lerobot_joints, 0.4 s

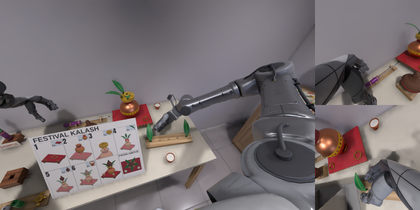R joints 61 77 -93 118 93 -22 101, 531 -225 817, -19 90 -39, 55 -23 -80, 38, tips 14 23 134, 25 78 135, 6 77 135, -11 79 132. L joints 76 54 -77 61 118 -50 -2, 800 292 925, -21 -32 -92, -92 38 8, 79, tips 11 -3 134, 25 -98 136, 6 -99 135, -12 -99 131. Torso joints 694. Base. Head -26 42. Camera 131 -37 1399, 66 -33 -67, -44 -90 0
{"right_j1.pos": 61.0, "right_j2.pos": 76.9, "right_j3.pos": -93.1, "right_j4.pos": 118.3, "right_j5.pos": 92.9, "right_j6.pos": -22.4, "right_j7.pos": 101.5, "right_grip.pos": 37, "right_thumb_x.pos": 14.1, "right_thumb_y.pos": 23.3, "right_thumb_z.pos": 133.6, "right_index_x.pos": 24.5, "right_index_y.pos": 77.6, "right_index_z.pos": 135.2, "right_middle_x.pos": 6.3, "right_middle_y.pos": 77.4, "right_middle_z.pos": 135.3, "right_ring_x.pos": -11.2, "right_ring_y.pos": 78.8, "right_ring_z.pos": 131.7, "left_j1.pos": 76.1, "left_j2.pos": 53.7, "left_j3.pos": -77.0, "left_j4.pos": 60.8, "left_j5.pos": 117.5, "left_j6.pos": -49.7, "left_j7.pos": -2.2, "left_grip.pos": 77, "left_thumb_x.pos": 10.7, "left_thumb_y.pos": -2.9, "left_thumb_z.pos": 134.4, "left_index_x.pos": 24.6, "left_index_y.pos": -98.3, "left_index_z.pos": 135.6, "left_middle_x.pos": 6.2, "left_middle_y.pos": -98.8, "left_middle_z.pos": 135.4, "left_ring_x.pos": -11.7, "left_ring_y.pos": -99.0, "left_ring_z.pos": 131.4, "t1.pos": 693.7, "forward.pos": 0.0, "left.pos": 0.0, "turn_left.pos": 0.0, "pan.pos": -26.1, "tilt.pos": 42.0}

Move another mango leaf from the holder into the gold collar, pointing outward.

{"right_j1.pos": 62.3, "right_j2.pos": 71.7, "right_j3.pos": -95.5, "right_j4.pos": 116.1, "right_j5.pos": 86.7, "right_j6.pos": -23.4, "right_j7.pos": 109.3, "right_grip.pos": 21, "right_thumb_x.pos": 15.3, "right_thumb_y.pos": 32.5, "right_thumb_z.pos": 134.7, "right_index_x.pos": 24.5, "right_index_y.pos": 68.3, "right_index_z.pos": 135.2, "right_middle_x.pos": 6.3, "right_middle_y.pos": 67.4, "right_middle_z.pos": 135.3, "right_ring_x.pos": -11.2, "right_ring_y.pos": 68.0, "right_ring_z.pos": 131.8, "left_j1.pos": 76.1, "left_j2.pos": 53.7, "left_j3.pos": -77.0, "left_j4.pos": 60.9, "left_j5.pos": 117.5, "left_j6.pos": -49.7, "left_j7.pos": -2.1, "left_grip.pos": 76, "left_thumb_x.pos": 10.6, "left_thumb_y.pos": -3.0, "left_thumb_z.pos": 134.4, "left_index_x.pos": 24.6, "left_index_y.pos": -98.2, "left_index_z.pos": 135.9, "left_middle_x.pos": 6.3, "left_middle_y.pos": -98.7, "left_middle_z.pos": 135.4, "left_ring_x.pos": -11.7, "left_ring_y.pos": -98.9, "left_ring_z.pos": 131.4, "t1.pos": 693.2, "forward.pos": 0.0, "left.pos": -0.1, "turn_left.pos": 0.0, "pan.pos": -26.0, "tilt.pos": 42.0}
